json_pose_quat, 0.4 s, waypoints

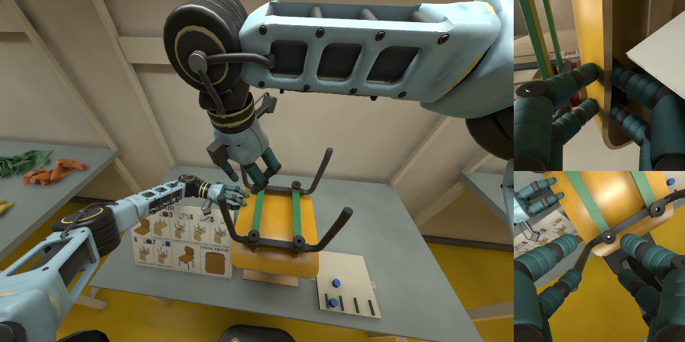R 370 43 1261, 18 -11 -98, -54 -84 0, 35, tips 18 -26 131, 19 25 131, -19 26 131, -19 -25 131. L 511 88 979, -11 -98 -17, 10 16 -98, 1, tips 18 10 130, 19 -7 130, -19 -7 131, -19 11 130. Base. Camera 136 9 1503, 72 6 -70, 8 -100 0
{"right": {"position": [0.370, 0.043, 1.261], "rotation": [0.028, 0.954, -0.282, 0.100], "gripper": 0.035, "thumb": [0.018, -0.026, 0.131], "index": [0.019, 0.025, 0.131], "middle": [-0.019, 0.026, 0.131], "ring": [-0.019, -0.025, 0.131]}, "left": {"position": [0.511, 0.088, 0.979], "rotation": [0.009, -0.074, -0.761, 0.644], "gripper": 0.001, "thumb": [0.018, 0.010, 0.130], "index": [0.019, -0.007, 0.130], "middle": [-0.019, -0.007, 0.131], "ring": [-0.019, 0.011, 0.130]}, "base": [0.000, 0.000, 0.000]}

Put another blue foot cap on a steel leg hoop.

{"right": {"position": [0.388, -0.127, 1.263], "rotation": [0.031, 0.954, -0.282, 0.099], "middle": [-0.019, 0.025, 0.131]}, "left": {"position": [0.512, 0.089, 0.979], "rotation": [0.008, -0.075, -0.765, 0.640], "gripper": 0.000, "thumb": [0.018, -0.016, 0.114], "index": [0.018, 0.024, 0.110], "middle": [-0.020, 0.027, 0.107], "ring": [-0.020, -0.029, 0.093]}}
